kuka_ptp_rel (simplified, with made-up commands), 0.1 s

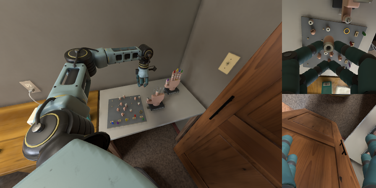R joints 161 26 -126 70 -34 115 126, 398 -189 605, 0 0 -100, 0 100 0, 112, tips 19 -66 131, 19 66 131, -19 66 131, -19 -66 131. L joints 104 58 -107 83 -83 91 -97, 511 368 229, -8 5 -100, -52 -85 0, 12, tips 19 13 131, 19 -15 131, -19 -6 128, -19 6 128. Torso joints 711. Base. Head 39 46. Camera 116 52 652, 54 44 -72, 63 -78 0

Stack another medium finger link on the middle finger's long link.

R: PTP_REL {A1 0.01, A2 -0.04, A3 0.02, A4 -0.11, A5 0.01, A6 0.08, A7 -0.02}
L: PTP_REL {A1 1.19, A2 -3.33, A3 -0.35, A4 -2.24, A5 1.60, A6 0.59, A7 0.25}
L: GRIP(0.0)
L: SET_index({index_x 0.0, index_y -0.7, index_z 1.1})
